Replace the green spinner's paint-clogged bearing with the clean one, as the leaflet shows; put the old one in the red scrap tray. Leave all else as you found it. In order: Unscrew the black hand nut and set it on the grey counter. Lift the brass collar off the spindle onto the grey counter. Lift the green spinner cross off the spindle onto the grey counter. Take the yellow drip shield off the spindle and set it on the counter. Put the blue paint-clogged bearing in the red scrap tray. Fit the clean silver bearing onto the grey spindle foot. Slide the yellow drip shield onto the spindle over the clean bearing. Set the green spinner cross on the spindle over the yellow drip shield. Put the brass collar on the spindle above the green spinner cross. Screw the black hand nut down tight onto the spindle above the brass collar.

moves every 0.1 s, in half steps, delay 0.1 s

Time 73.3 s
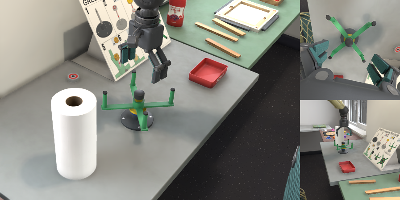C538 R507652477501600501430500571112e604524463

R491498482e500500510
R496498489499504502500e501500506
Re502500504
hold
hold
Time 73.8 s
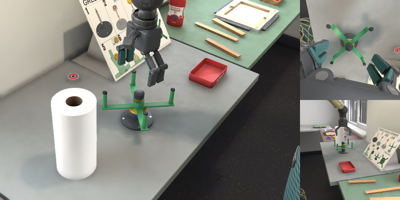C538 R506652473500600500433500574112e604524465

R501518498500500500460
R501536498500500500460
R501556498500500500460
R503566497500500500460
R504556498
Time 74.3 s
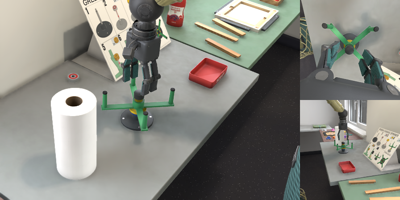C538 R506661473500600500433500574064e600526465

R503538500e480512509
R500518500
hold
hold
R500498500
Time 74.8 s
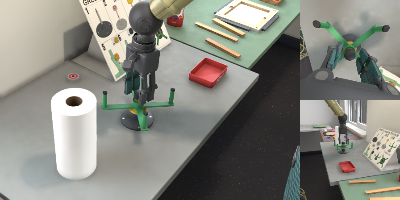C538 R506668473500600500433500574049e595528466

hold
hold
hold
R502500501500500500466
R503500503500498500500
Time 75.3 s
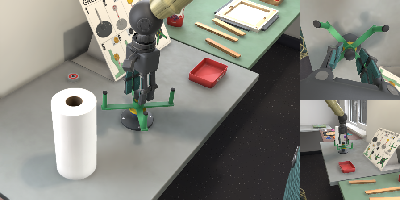C538 R506668473500600500433500574049e595528466

R502500501500484500500
R499500502500464500500
R502500501500432500500
R502500501500404500500e510510591
R502500501500392500500
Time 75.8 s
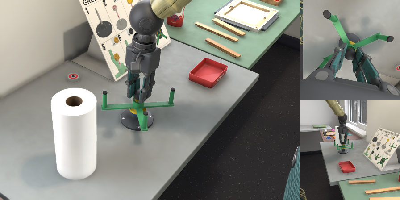C538 R507668473500600500415500553027e596529473

R502500501500390500500e509522603
R502500501500392500500
R502500501500392500500e507534602
R502500501500392500500
R503500503500392500500e505542595
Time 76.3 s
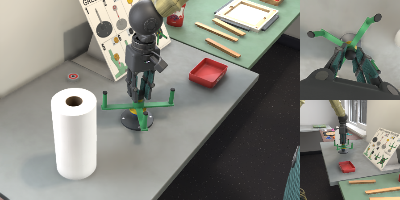C538 R506668473500600500415500447027e597535499

R504500501500392500500
R503500503500390500500e503550588
R504500501500390500500
R503500503500392500500e500554575
R503500503500392500500
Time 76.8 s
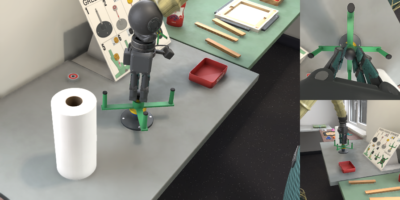C538 R506668473500600500501500400027e597547522

R505500504500392500500e501554565
R505500504500392500500
R505500504500392500500e500554554
R505500504500392500500
R505500504500392500500e499552546
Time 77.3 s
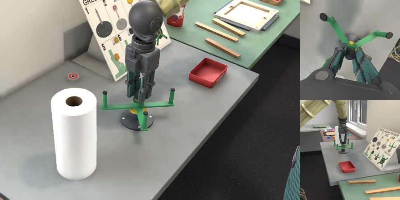C538 R506668473500600500586500448027e596562538

R505500504500392500500
R503500505498392499500e498550540
R503500505500392500500
R503500505500392500500e499548533
R503500505500390500500
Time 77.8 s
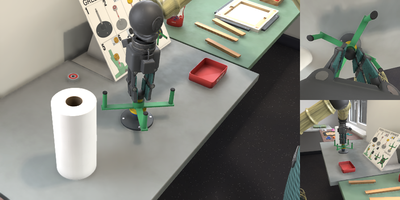C538 R506667473500600500589500545027e594574547

R503500505498390499500e497544526
R502500504500392500500
R502500504500394500500e497540523
R502500504498394499500
R502500504500400500500e496536517
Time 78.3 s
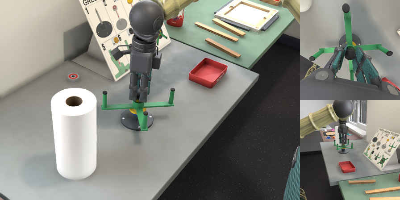C538 R506667473500600500509500600027e593585554

R503500503500436500500
R503500503498476499500
hold
hold
R500500500500500500500
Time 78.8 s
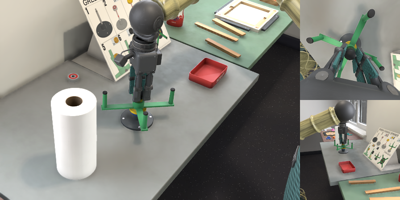C538 R506667473500600500470500595027e592590556

hold
hold
hold
hold
hold
